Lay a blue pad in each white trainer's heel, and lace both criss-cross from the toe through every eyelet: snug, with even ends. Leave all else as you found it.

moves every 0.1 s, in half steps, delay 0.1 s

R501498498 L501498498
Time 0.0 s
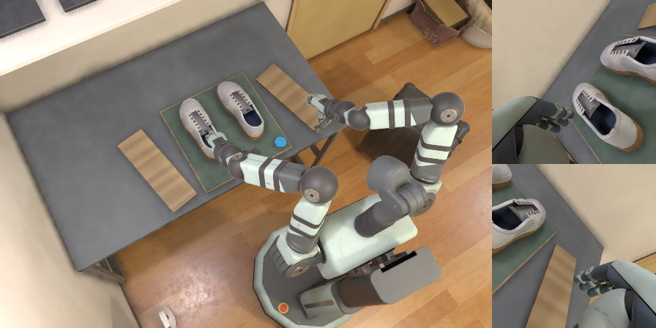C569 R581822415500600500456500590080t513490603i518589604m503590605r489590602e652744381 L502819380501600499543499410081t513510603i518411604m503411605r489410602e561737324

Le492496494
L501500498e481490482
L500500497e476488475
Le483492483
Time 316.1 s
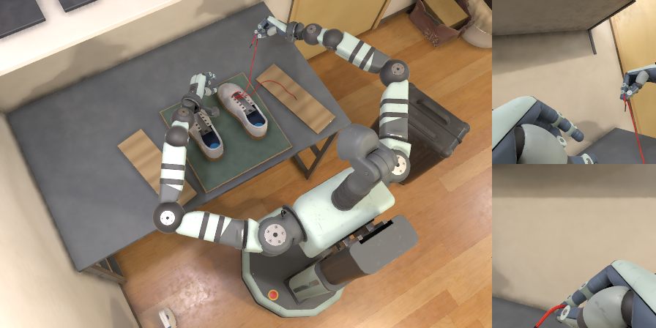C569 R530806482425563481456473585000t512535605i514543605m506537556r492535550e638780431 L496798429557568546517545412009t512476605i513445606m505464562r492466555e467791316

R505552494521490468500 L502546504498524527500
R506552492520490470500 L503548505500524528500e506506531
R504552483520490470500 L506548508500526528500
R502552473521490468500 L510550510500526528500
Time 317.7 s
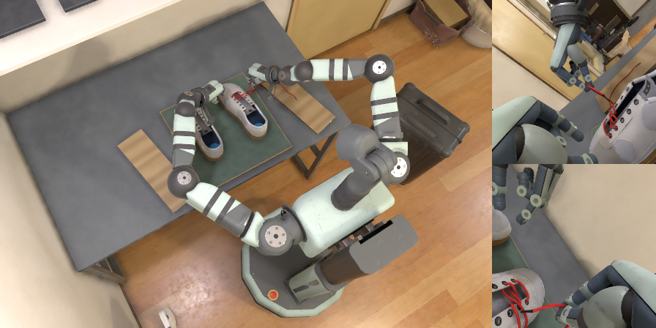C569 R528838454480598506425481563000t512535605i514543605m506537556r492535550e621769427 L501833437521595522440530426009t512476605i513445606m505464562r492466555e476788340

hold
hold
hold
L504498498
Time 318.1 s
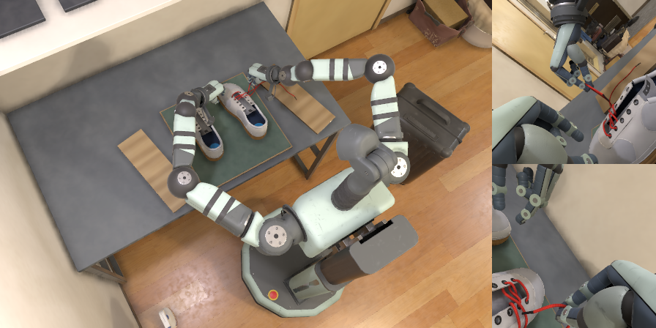C569 R528838454480598506425481563000t512535605i514543605m506537556r492535550e621769427 L501833437522595522440530426009t512476605i513445606m505464562r492466555e476788340

hold
hold
hold
hold
R500500500496498502500
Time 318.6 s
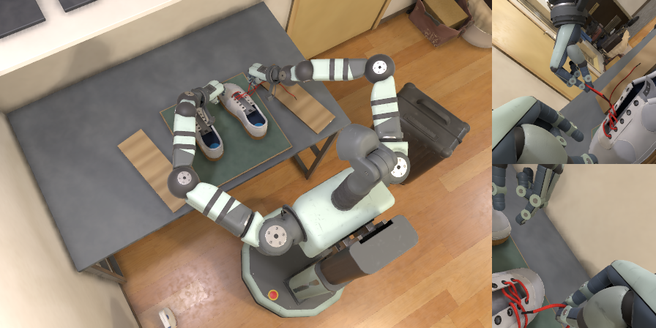C569 R528838454480598506425481563000t512535605i514543605m506537556r492535550e621769427 L501833437522595522441530426009t512476605i513445606m505464562r492466555e476788340

R500500500492494504500
R500502503484492507500
R499504504478488511500
R496506507471486513500
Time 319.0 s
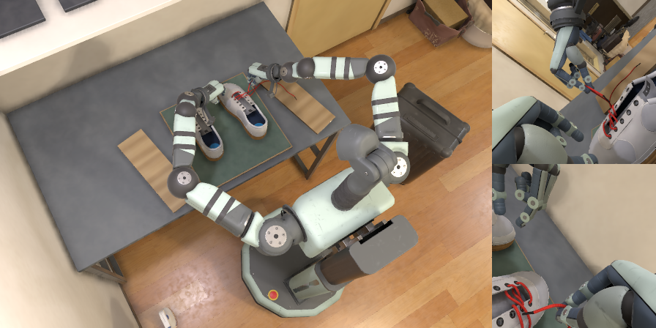C569 R527838454476597497423483562000t512535605i514543605m506537556r492535550e623770428 L501833437522595522441530426009t512476605i513445606m505464562r492466555e476788340

R496506507470486514500
R498506506473486514500
R499508504478488511500
R499510502485492506500
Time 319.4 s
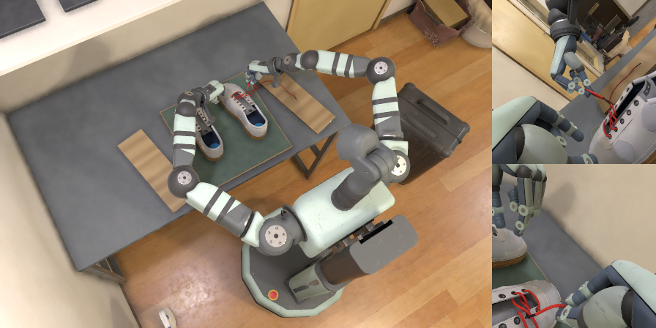C569 R526840455469592476418487556000t512535605i514543605m506537556r492535550e626777430 L501833437522595521441530426009t512476605i513445606m505464562r492466555e476788340

R500512500
hold
R501502498499500502500
hold
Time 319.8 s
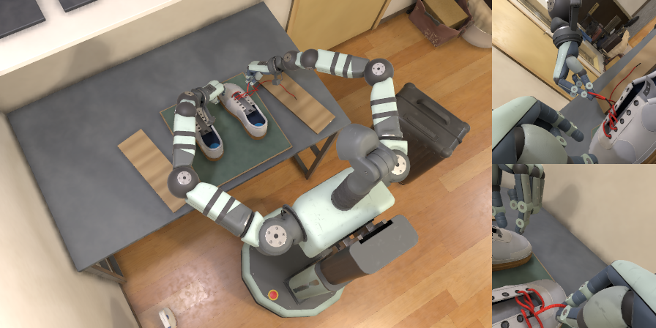C569 R526841456468590470417489555000t512535605i514543605m506537556r492535550e626780431 L501833437522595522441530426009t512476605i513445606m505464562r492466555e476788340

hold
hold
R502498494
R502498491
R502498491
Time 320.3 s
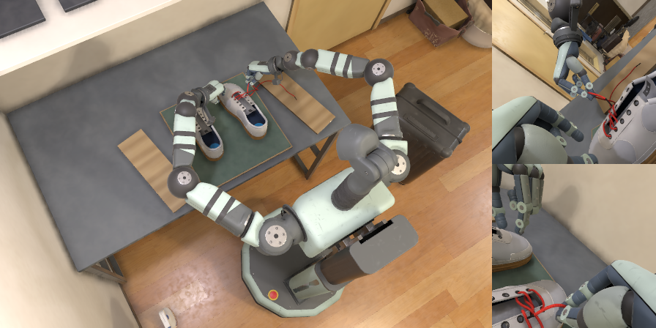C569 R526842455468590470417489555000t512535605i514543605m506537556r492535550e626780431 L501833437522595522441530426009t512476605i513445606m505464562r492466555e476788340

R502498491
R501500493
hold
R500502497
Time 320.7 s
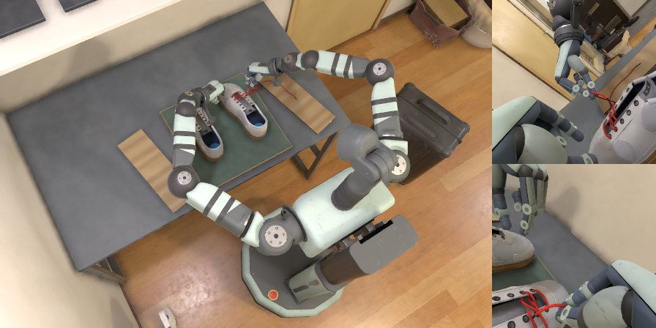C569 R526841454468590470417488555000t512535605i514543605m506537556r492535550e626780431 L501833437522595522441530426009t512476605i513445606m505464562r492466555e476788340

R500504497
R501506496
R501506496
R500506497
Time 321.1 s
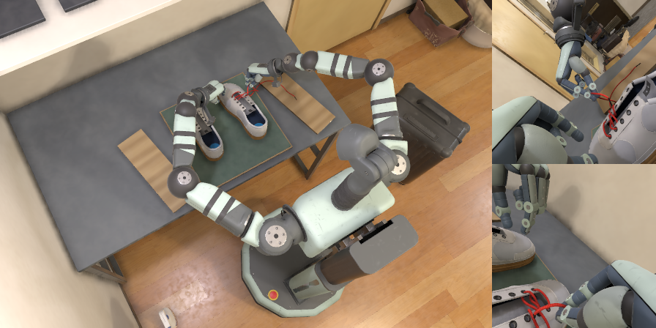C569 R526843454468590470417489555000t512535605i514543605m506537556r492535550e626780431 L501833437522595522441530426009t512476605i513445606m505464562r492466555e476788340

R498506496
hold
hold
hold
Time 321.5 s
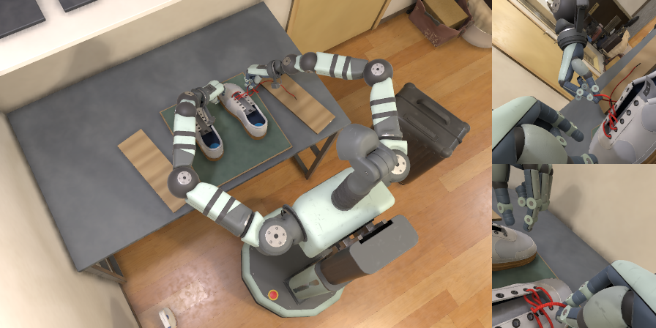C569 R525844453468590470417489555000t512535605i514543605m506537556r492535550e626781431 L501833437522595522441530426009t512476605i513445606m505464562r492466555e476788340

hold
R503492503
R504488508
R505484509
R505486507
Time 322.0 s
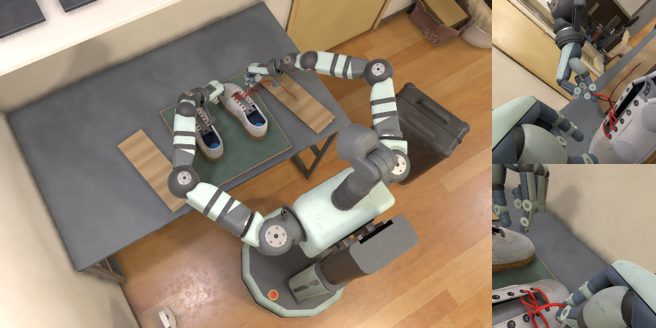C569 R526843455468590470417488555000t512535605i514543605m506537556r492535550e626781431 L501833437522595522441530426009t512476605i513445606m505464562r492466555e476788340

R503490505
R502496501
hold
hold
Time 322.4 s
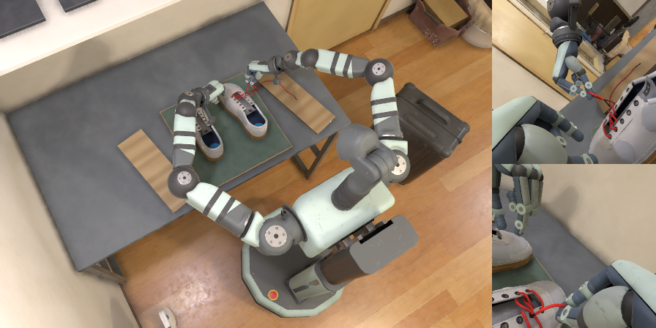C569 R526841456468590470417489555000t512535605i514543605m506537556r492535550e626780431 L501833437522595522441530426009t512476605i513445606m505464562r492466555e476788340

hold
hold
hold
hold
R502498494
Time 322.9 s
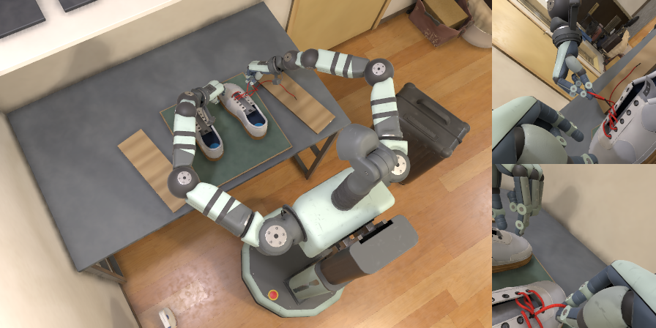C569 R526841456468590470417489555000t512535605i514543605m506537556r492535550e626780431 L501833437522595522441530426009t512476605i513445606m505464562r492466555e476788340

R502500491
R503500490
R503500490
R502500491
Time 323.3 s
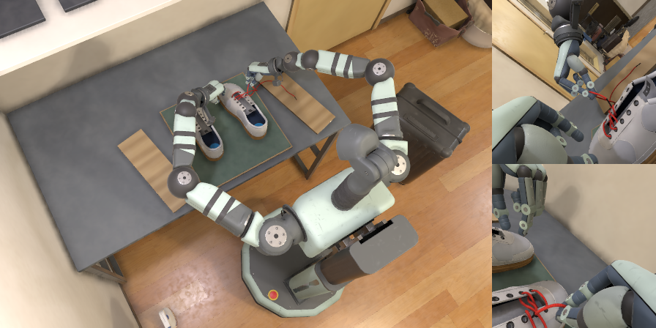C569 R526841454468590470417489555000t512535605i514543605m506537556r492535550e626780431 L501833437522595522441530426009t512476605i513445606m505464562r492466555e476788340

hold
R500502497
R500502497
R500504497
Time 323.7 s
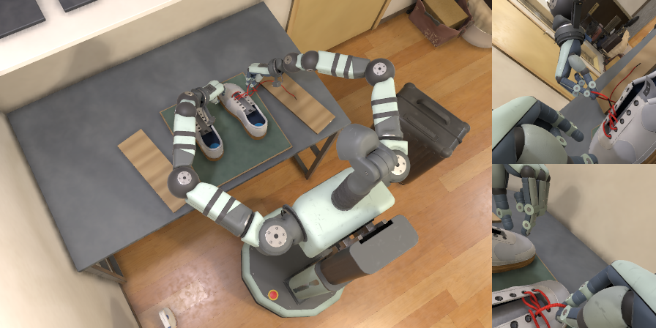C569 R526842454468590470417489555000t512535605i514543605m506537556r492535550e626780431 L501833437522595522441530426009t512476605i513445606m505464562r492466555e476788340

R500506497
R500508497
R500506497
R500502497
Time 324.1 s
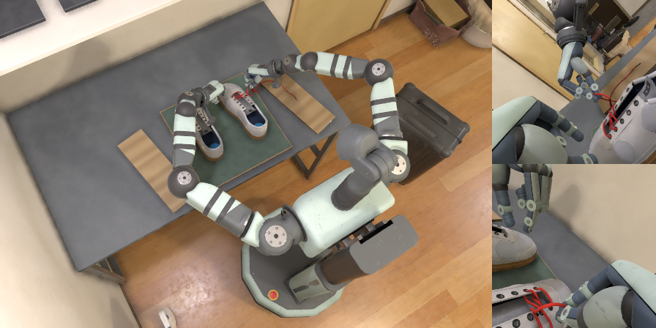C569 R526843453468590470417489555000t512535605i514543605m506537556r492535550e626781431 L501833437522595522441530426009t512476605i513445606m505464562r492466555e476788340

R500500497
hold
hold
R503488500
R506480499
